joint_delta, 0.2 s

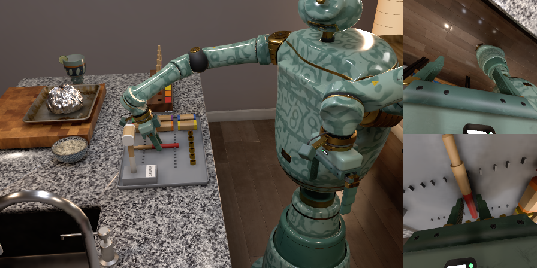R joints 81 37 -92 60 135 -112 74, 507 -304 20, -34 9 -94, -27 -96 0, 30. L joints 18 135 -13 127 153 -81 41, 297 402 273, 0 0 -100, 0 -100 0, 110. Torso joints 386. Base. Camera 776 964 837, -28 -81 -52, -94 34 -2

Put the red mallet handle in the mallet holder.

R500498500497500500499470 B500500500
